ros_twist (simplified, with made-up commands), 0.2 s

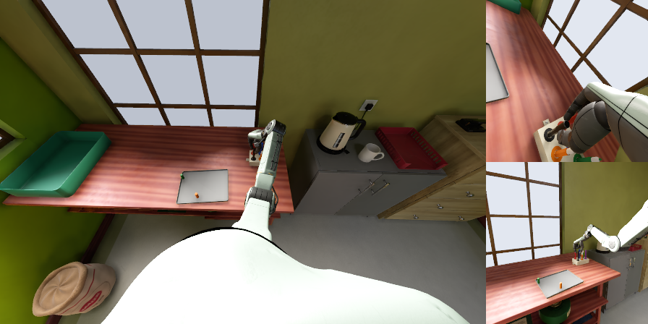R 710 -289 931, -1 1 -100, 97 26 -1, 12, tips 19 34 148, 21 77 149, 8 53 79, -13 50 71. Camera 102 -23 1650, 59 -19 -79, -30 -95 0

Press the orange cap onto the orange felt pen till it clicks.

twist: {linear: {x: 0.000, y: 0.000, z: 0.000}, angular: {x: 0.00, y: 0.00, z: 0.00}}
gripper: {position: 0.014}
thumb: {thumb_x: 0.000, thumb_y: 0.000, thumb_z: 0.000}
index: {index_x: 0.000, index_y: 0.000, index_z: 0.000}
middle: {middle_x: 0.000, middle_y: 0.000, middle_z: 0.022}
ring: {ring_x: 0.000, ring_y: -0.005, ring_z: 0.016}
